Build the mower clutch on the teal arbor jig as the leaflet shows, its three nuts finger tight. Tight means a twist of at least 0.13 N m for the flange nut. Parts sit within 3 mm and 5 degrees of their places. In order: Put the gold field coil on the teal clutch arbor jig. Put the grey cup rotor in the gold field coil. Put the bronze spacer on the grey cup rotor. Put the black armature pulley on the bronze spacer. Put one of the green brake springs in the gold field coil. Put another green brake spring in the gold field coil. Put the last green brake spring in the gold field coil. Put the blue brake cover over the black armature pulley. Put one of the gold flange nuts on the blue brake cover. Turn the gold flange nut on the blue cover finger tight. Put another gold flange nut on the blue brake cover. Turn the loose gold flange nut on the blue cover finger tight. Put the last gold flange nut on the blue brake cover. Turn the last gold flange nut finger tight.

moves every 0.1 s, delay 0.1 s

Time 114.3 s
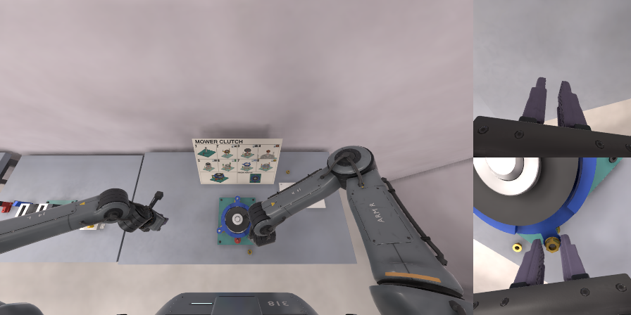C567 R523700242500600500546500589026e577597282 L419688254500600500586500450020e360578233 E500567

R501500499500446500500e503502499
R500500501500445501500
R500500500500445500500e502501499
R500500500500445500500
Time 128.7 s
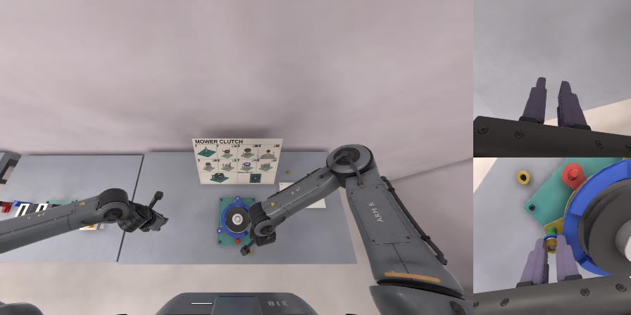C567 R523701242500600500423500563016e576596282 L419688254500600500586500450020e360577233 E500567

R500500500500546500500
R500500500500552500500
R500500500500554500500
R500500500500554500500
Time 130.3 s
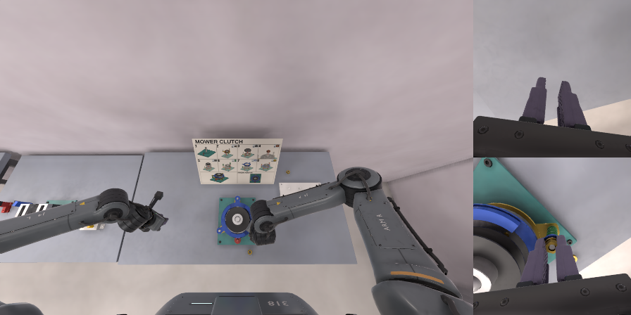C567 R523701242500600500577500436016e587610272 L419688254500600500586500450020e360578233 E500567

R500500499500554500500e500500500
R500500499500555500500e501502499
R500500499500555500500e500500501
R500500499500554500500
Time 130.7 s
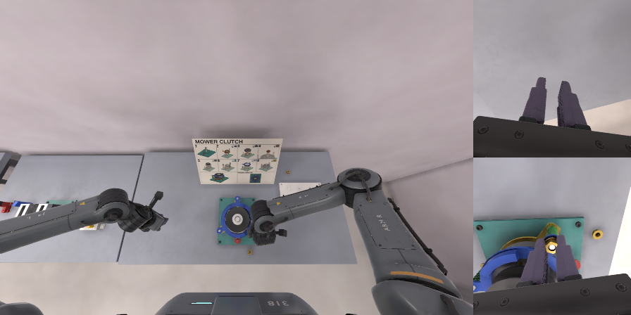C567 R523701242500600500494500400016e587610272 L419688254500600500586500450020e360578233 E500567

R500500500500554500500e500499500
R500500500500554500500e500498501
R500500500500548500500
R500500500500539500510
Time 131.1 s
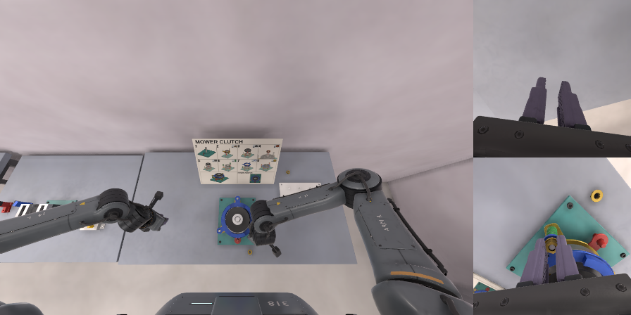C567 R523701242500600500431500428016e588610272 L419688254500600500586500450020e360578233 E500567

R500500500500524500500
R500500500500509500500
R500500500500502500500
hold
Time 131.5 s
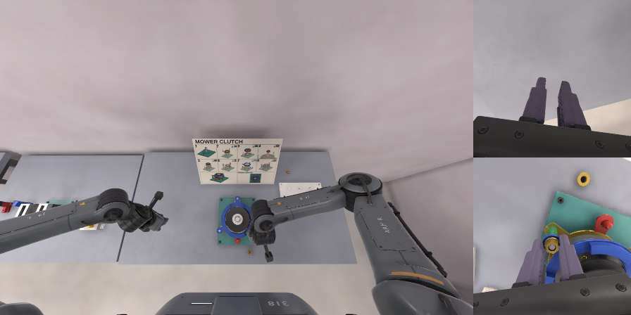C567 R523701242500600500412500452026e589613269 L419688254500600500586500450020e360578233 E500567

hold
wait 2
R500500500500481500500e497494506
R500500500500461500500
R500499500500452500500
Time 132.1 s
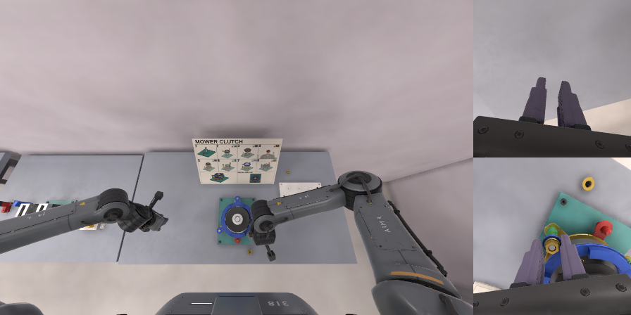C567 R523701242500600500424500435026e588612270 L419688254500600500586500450020e360578233 E500567

R500500500500448500500e493488510
R499500500500446500500
R500500500500446500500e491487511
R500500500500445500500
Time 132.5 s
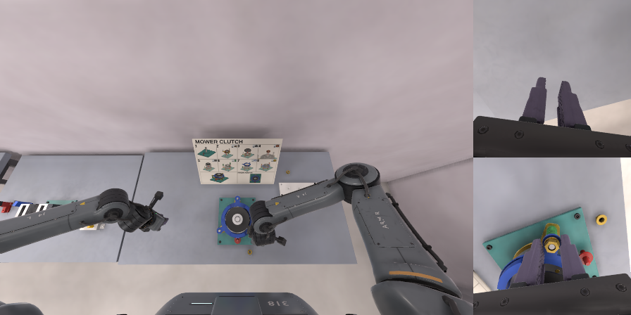C567 R523701242500600500503500400026e584606276 L419688254500600500586500450020e360578233 E500567

R500500501500445500500
R500500500500446500500e489485510
R500500500500446500500
R500499500500445500500
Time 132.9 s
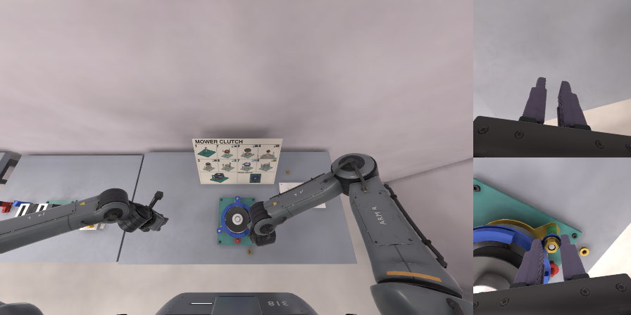C567 R523701242500600500569500428026e581601279 L419688254500600500586500450020e360578233 E500567

R500500500500445500500e495494504
R500500500500446500500
R501500499500446500500e500500500
R500499500500446500500e500499500
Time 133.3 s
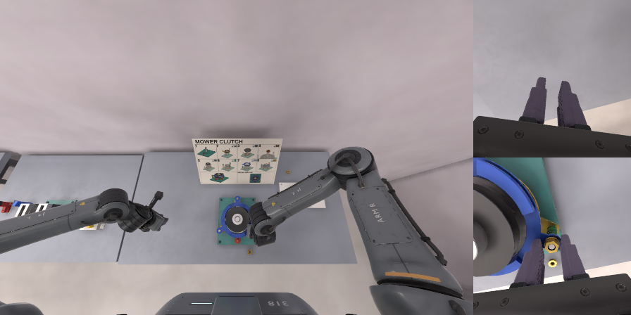C567 R523701242500600500600500503026e577597282 L419688254500600500586500450020e360578233 E500567

R500500500500446500500e501501499
R499500501500445500500e501501499
R500500500500445500500e502502499
R500500500500445500500e499499501
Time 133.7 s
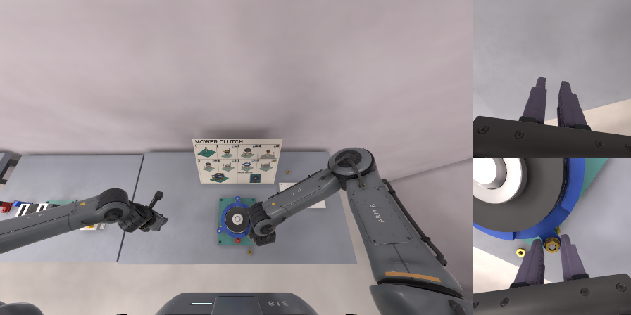C567 R523701242500600500565500576026e577598281 L419688254500600500586500450020e360578233 E500567

R500500500500445500500e500500500
R500500500500446500500e499498501
R501500500500446500500e501500500
R500500500500445500500e503502499
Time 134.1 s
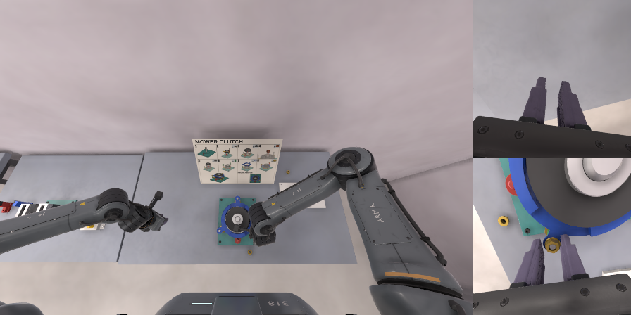C567 R523701242500600500478500598026e577597281 L419688254500600500586500450020e360578233 E500567

R500500500500446500500e501501499
R500500500500451500500
R500500500500460500474e501501500
R500500500500477500500
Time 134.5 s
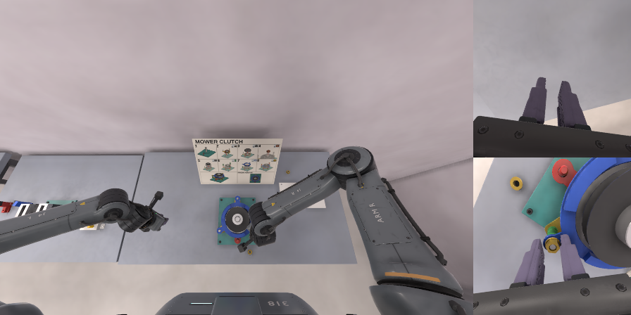C567 R523701242500600500422500563026e576597282 L419688254500600500586500450020e360578233 E500567

hold
R499500501500500500500
R500500500500505500500
R500500500500518500500
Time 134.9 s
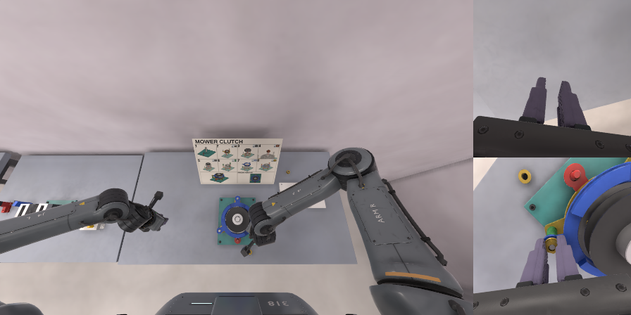C567 R523701242500600500416500555016e577598281 L419688254500600500586500450020e360577233 E500567

R500500500500532500500
R500500500500543500500
R500500500500549500500
R500500500500552500500
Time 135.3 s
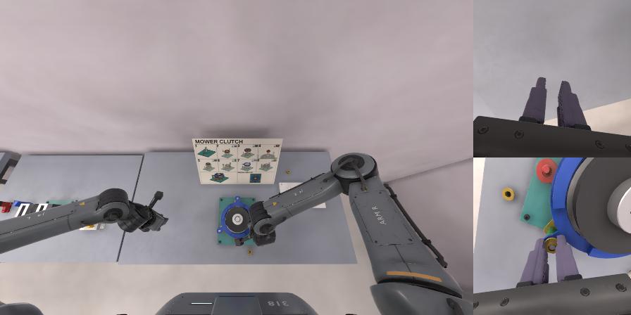C567 R523701242500600500463500593016e581602278 L419688254500600500586500450020e360577233 E500567

R500500500500552501500
R500500500500552501500
R500500500500552500500
R500500499500552500500
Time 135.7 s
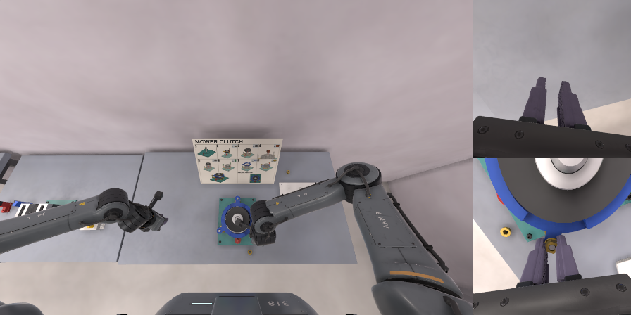C567 R523701242500600500540500591016e586608274 L419688254500600500586500450020e360577233 E500567

R500500499500552500500e506509492
R500500499500551500500e500501499
R500500499500551500500
R500500499500552500500e499499502
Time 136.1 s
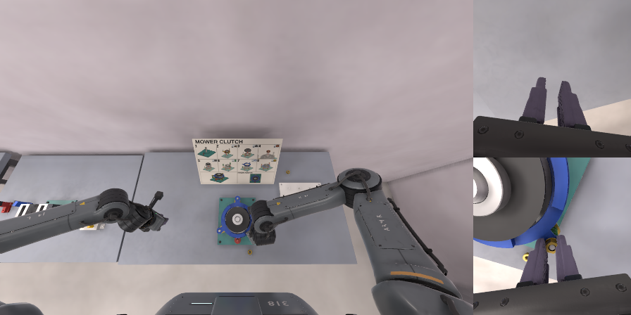C567 R523701242500600501593500536016e588611271 L419688254500600500586500450020e360578233 E500567

R500500499500552500500e499499502
R500500499499552500500e500498501
R500500499499552501500e500498500
R500500499500551500500e501501500
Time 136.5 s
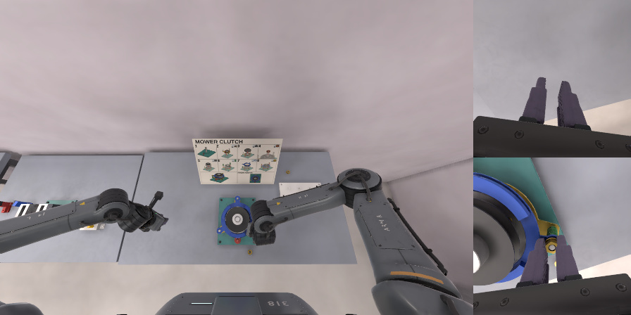C567 R523701242500600500595500468016e588611272 L419688254500600500586500450020e360578233 E500567

R500500499500551500500e499500501
R500500499500552500500
R500500499500551500500e499498502
R500500499500543500500
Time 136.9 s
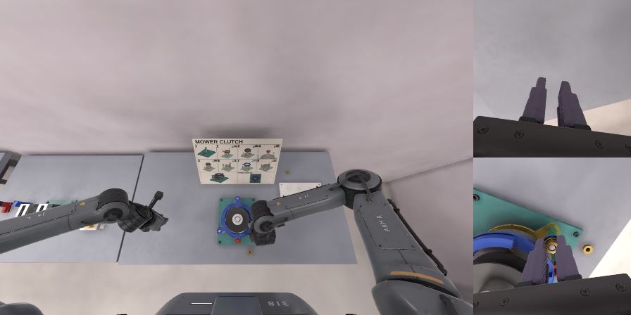C567 R523701242500600501535500406016e587610272 L419688254500600500586500450020e360578233 E500567

R500500499499535500500e502501499
R500500499500531501500
R500500500500530501500e499496503
R500500500499528500500
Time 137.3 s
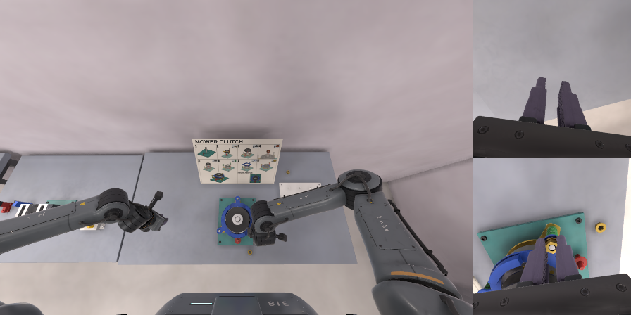C567 R523701242500600501487501401016e588610272 L419688254500600500586500450020e360577233 E500567

R500500500499523500500
R500500500500514500500
hold
R500500500500502500500
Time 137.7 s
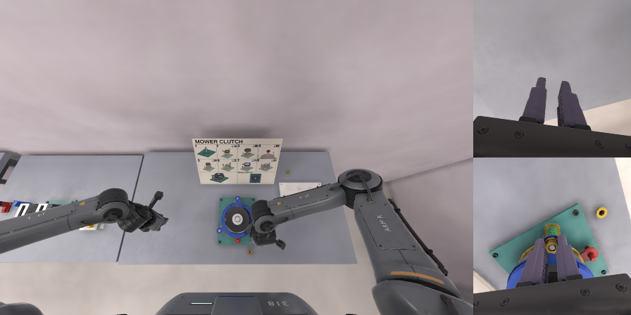C567 R523701242500600500467500405017e588611271 L419688254500600500586500450020e360577233 E500567

hold
R500500500500501500511
hold
hold
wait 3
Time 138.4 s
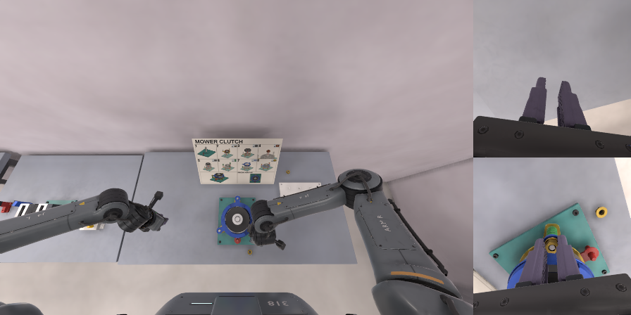C567 R523701242500600500467500406028e588611271 L419688254500600500586500450020e360577233 E500567

R500498499500500500504e497496503
R499490496500495500500e490488510
R497483493500488500500e484483516
R496486488500476500500e481487513
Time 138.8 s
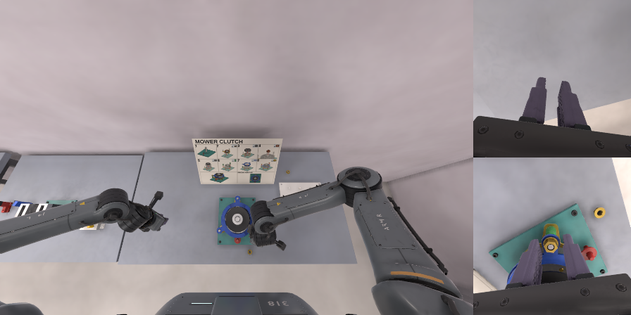C567 R523698241500600500472500404032e584607275 L419688254500600500586500450020e360578233 E500567

R496493484500465500500e480494509
R496498482500460500500
R496500482500459499500
R496504482500460499500
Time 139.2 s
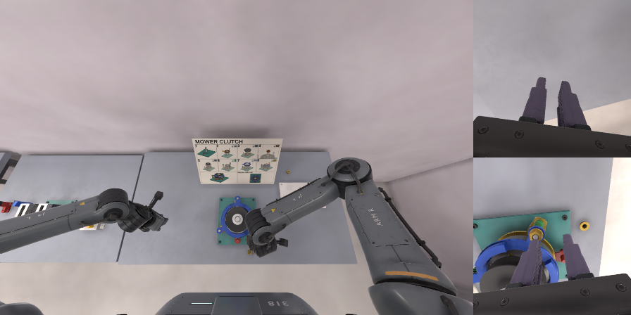C567 R521695234500600500524500403032e575605278 L419688254500600500586500450020e360577233 E500567

R495510482500460500500
R496515482500459500500
R495518482500459500500
R495521482500460500500
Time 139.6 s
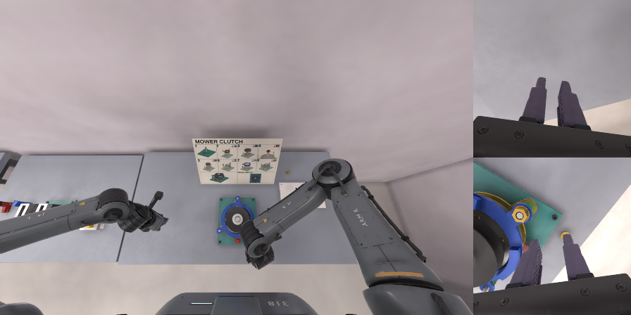C567 R519700226500600500577500436032e567609277 L419688254500600500586500450020e360577233 E500567

R495521482500461500500e489516490
R496521484500466500500e500522485
R497519486500473500500e506523483
R498512492500485500500e506514489
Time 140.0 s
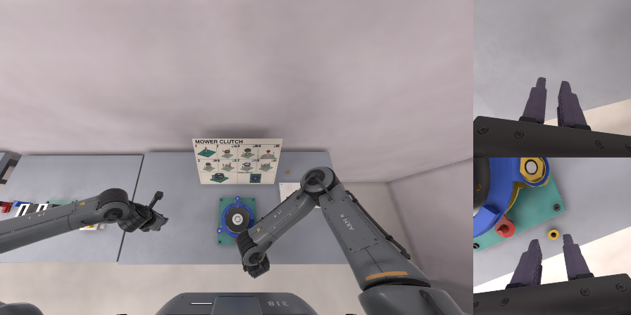C567 R517709219500600500598500480032e564615273 L419688254500600500586500450020e360578233 E500567

Re503504497
R500500501
hold
R500500499499502501500
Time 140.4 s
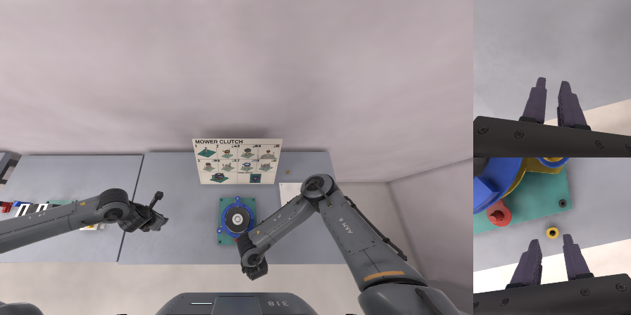C567 R517712217500600500600500493032e565619270 L419688254500600500586500450020e360578233 E500567

R500501498495515501500
R501502497491528502500
R501502496488536504500
R499502496488539506500
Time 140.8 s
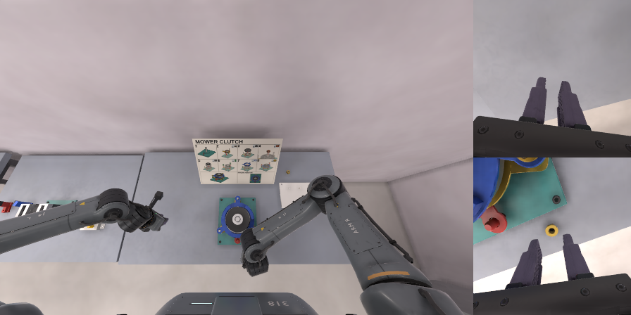C567 R517713216496600491594500465032e578620267 L419688254500600500586500450020e360578233 E500567

R498501497489541508500e555499481
R497501497490541510500
R496501499492540512500
R496500500493541513500
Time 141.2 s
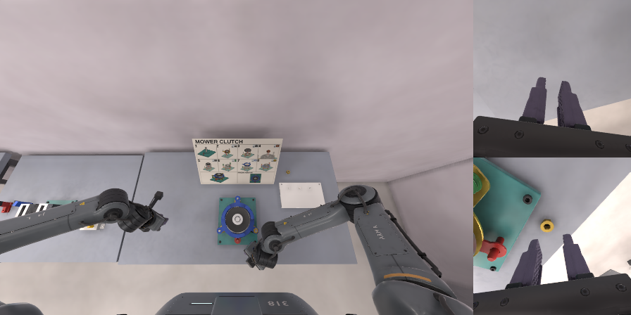C567 R516713215476596484556500417032e602620256 L419688254500600500586500450020e360578233 E500567

R497500501495541514500e545500457
R497501503498541514500
R498500504500541514500
R499500504502541514500
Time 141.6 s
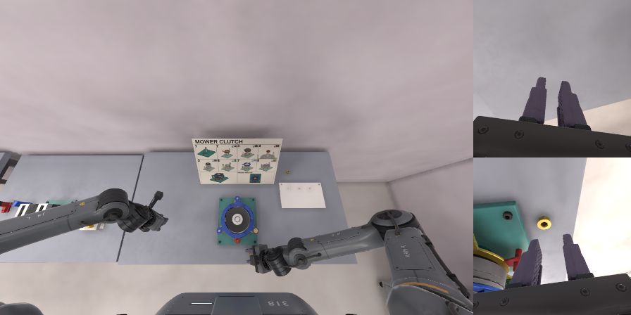C567 R514713216452588501497499400032e617622236 L419688254500600500586500450020e360577233 E500567

R501500506505541513500e500521451
R502501506507540512500e488527452
R503502505508537511500e479529452
R503504503508532508500e475527456
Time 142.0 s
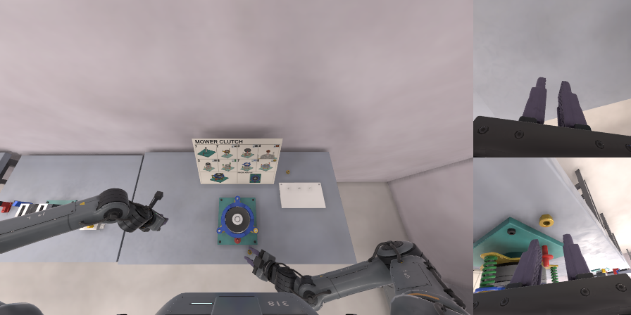C567 R515714218447578533446499416032e616629221 L419688254500600500586500450020e360578233 E500567

R502508502505520504500
R500512501
R500514501
R499513499
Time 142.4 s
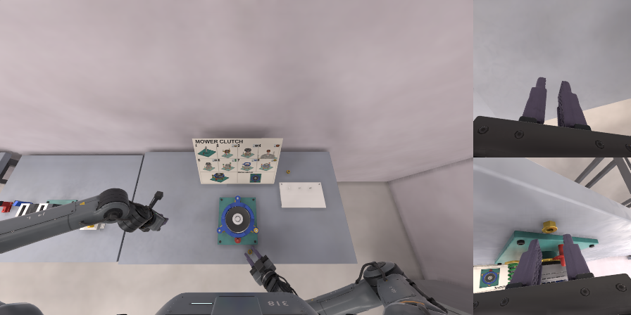C567 R516718219455571554423500436032e608637208 L419688254500600500586500450020e360578233 E500567

R499508499
R500503500500500500468
hold
hold
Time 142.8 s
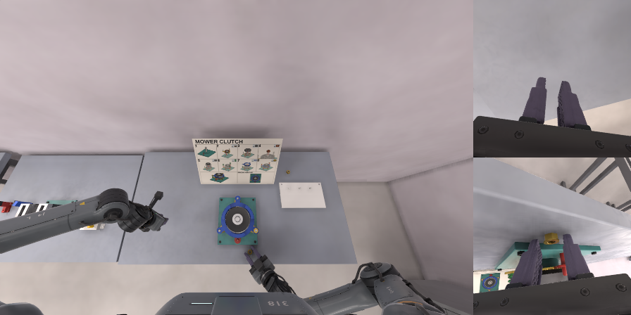C567 R516721219455571554423500436032e607638208 L419688254500600500586500450020e360578233 E500567

hold
hold
hold
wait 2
Re498501505
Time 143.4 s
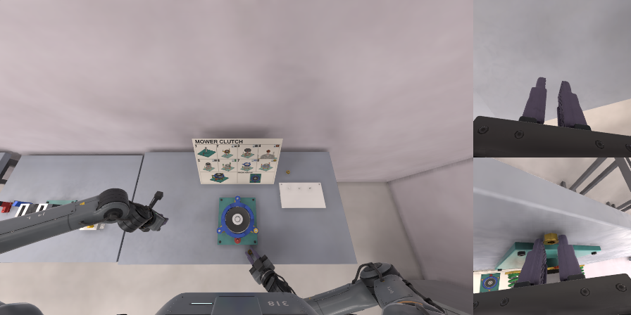C567 R516721219455571554423500436020e607638208 L419688254500600500586500450020e360578233 E500567

Re495502511
Re494502513
R499498500e494502512
R500490500e499499508
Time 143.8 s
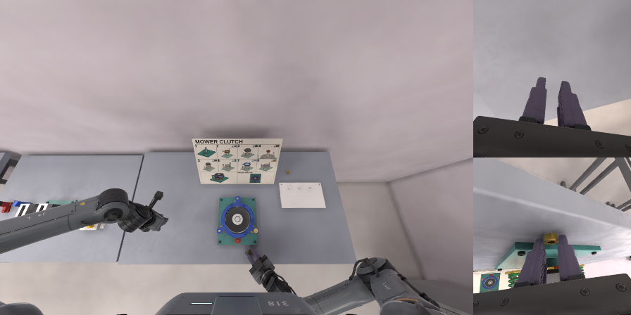C567 R516721219455571554423500436020e605639213 L419688254500600500586500450020e360578233 E500567

R500482500e505497504
R501477500e508495501
R501475501e508495500
R501475501e508495500
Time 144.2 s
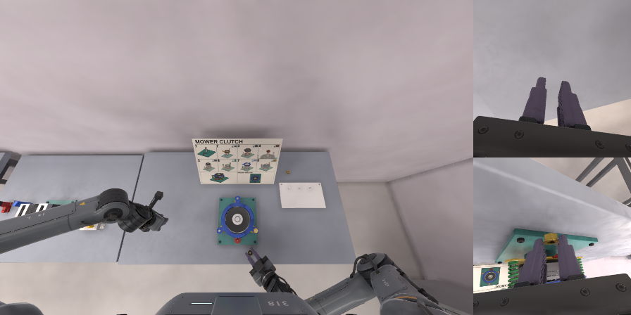C567 R516714219455571554423500436020e607637214 L419688254500600500586500450020e360578233 E500567

R502480502499500499500e508495502
R508489505493500495500
R515497509487500489500
R521501513483500485500
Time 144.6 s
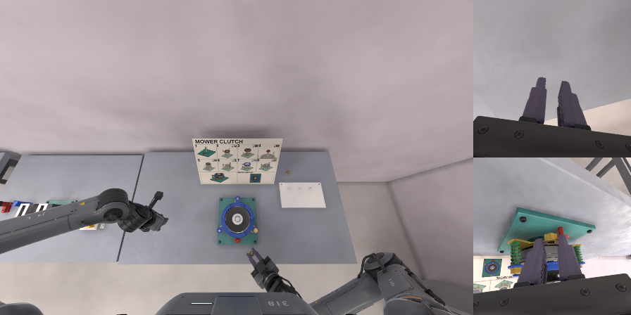C567 R519706220459577548423499436020e613633218 L419688254500600500586500450020e360577233 E500567

R522503513481499484500
R518502510484499488500
R513500507490500492500
R509501504493500494500
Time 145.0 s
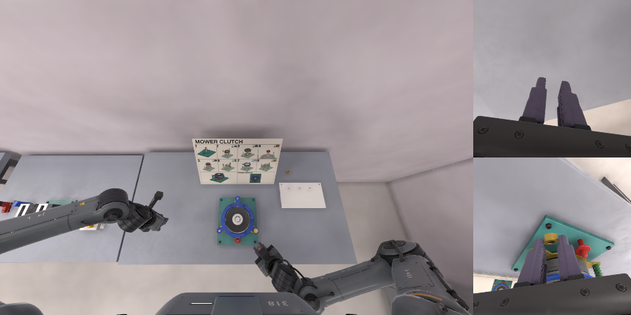C567 R527706225476593528423500436020e620624225 L419688254500600500586500450020e360578233 E500567

R506501503493500495500
R507500504493500495500
R507500503493500495500
R507501503493500495500e501504482
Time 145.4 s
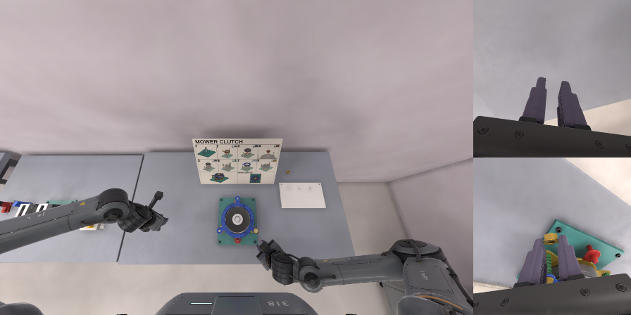C567 R530707227484597519423499436020e624622222 L419688254500600500586500450020e360578233 E500567

R507501502494499495500e496509481
R506501502495499496500e492513480
R507501501496500496500e490515480
R505501502496500496500e486517481
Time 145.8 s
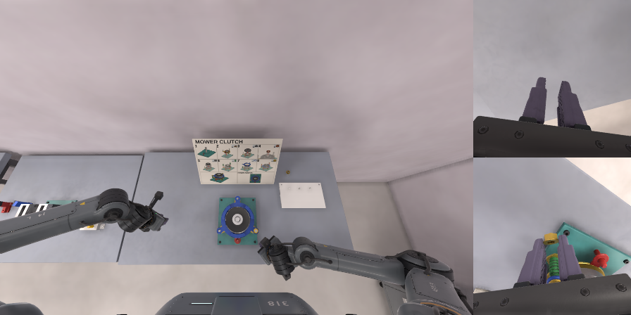C567 R533707229489599511423499436020e622625216 L419688254500600500586500450020e360578233 E500567

R504501502496499496500e481518482
R505501502496500496500e479519483
R504501501496500497500e482515500
R503501500496500497500e486509523
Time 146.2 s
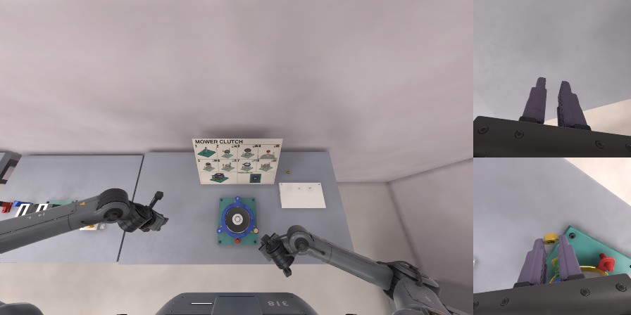C567 R535707230495600505423499436020e614633209 L419688254500600500586500450020e360578233 E500567

R505501503496500496500e487503538
R499499504496499498500e489495553
R498499502495499498500e491484569
R510501503494499495500e491474573
